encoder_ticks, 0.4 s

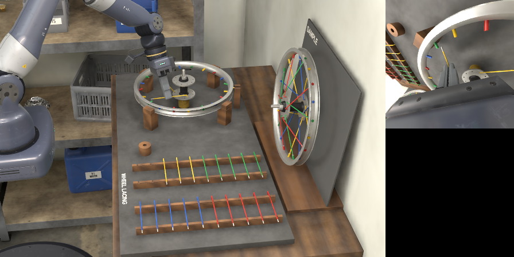R joints -26 44 84 -28 54 -145, 530 133 100, 18 -34 -92, -11 93 -36, 1. Torso joints 542. Base. Camera 334 -1432 1036, 14 82 -56, 98 -17 0
1753,2550,3009,1724,2661,400,1,542,0,0,2048

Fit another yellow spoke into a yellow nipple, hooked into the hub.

1748,2555,3002,1726,2671,401,0,542,0,0,2048
